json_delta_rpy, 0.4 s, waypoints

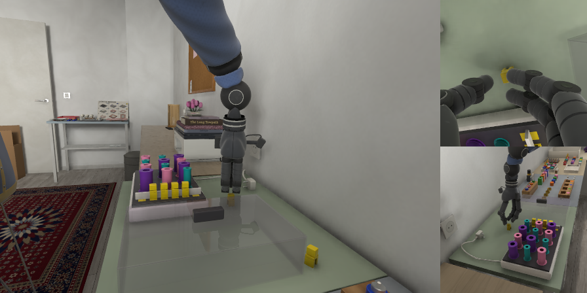R 797 -159 60, 6 15 -99, -38 -91 -16, 18, tips 0 -41 177, 15 -1 171, -15 0 171. Base. Camera 556 -750 301, 32 93 -18, 95 -32 4

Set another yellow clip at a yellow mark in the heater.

{"arm": {"position": {"x": 1.8, "y": -1.2, "z": -27.1}, "rotation": {"roll": 0.0, "pitch": -0.4, "yaw": -2.0}, "thumb": {"thumb_x": 0.0, "thumb_y": -0.4, "thumb_z": 0.0}, "index": {"index_x": 0.0, "index_y": 0.3, "index_z": 0.2}, "middle": {"middle_x": 0.0, "middle_y": 0.3, "middle_z": 0.5}}}
